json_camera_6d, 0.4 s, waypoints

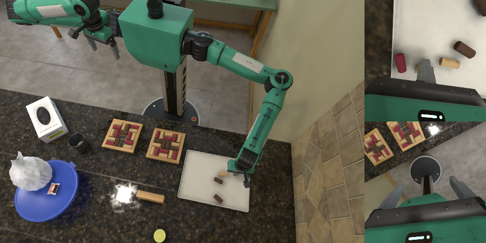R -328 -297 876, -1 50 87, -89 -40 22, 110. L 266 260 1026, -1 52 86, -99 -13 6, 0. Base. Camera 1049, 0 -50 -87
{"right": {"position": [-0.328, -0.297, 0.876], "rotation": [-0.453, 0.773, -0.444, -0.891, -0.396, 0.221], "gripper": 0.110}, "left": {"position": [0.266, 0.260, 1.026], "rotation": [-0.140, 0.846, -0.514, -0.990, -0.126, 0.063], "gripper": 0.000}, "base": [0.000, 0.000, 0.000]}

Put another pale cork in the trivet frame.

{"right": {"position": [-0.328, -0.297, 0.877], "rotation": [-0.447, 0.778, -0.442, -0.894, -0.391, 0.217], "gripper": 0.110}, "left": {"position": [0.266, 0.254, 1.015], "rotation": [-0.141, 0.846, -0.513, -0.990, -0.127, 0.063], "gripper": 0.000}, "base": [0.000, 0.000, 0.000]}
